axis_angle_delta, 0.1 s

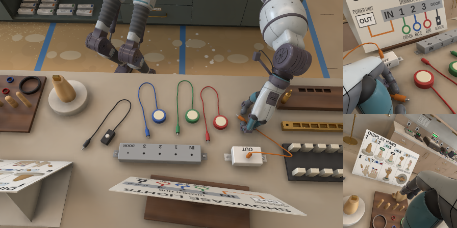R 596 71 322, 0 0 -100, 100 0 0, 119, tips 21 -14 152, 30 130 154, 6 130 155. L 484 797 -2, 10 -34 -94, -96 -27 -1, 14, tips 25 -33 132, 26 -81 134, 9 -54 88. Camera 975 750 820, -44 -20 -88, -42 91 0

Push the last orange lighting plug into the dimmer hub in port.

right position: 0.1 0.1 0.0; rotation: -0.68 0.71 0.18 0.1
left position: 0.1 0.0 -0.4; rotation: -0.16 -0.78 0.60 0.3; gripper: 0.1; thumb: 0.0 -1.0 -0.2; index: 0.1 0.8 -0.3; middle: 0.0 0.0 -0.4
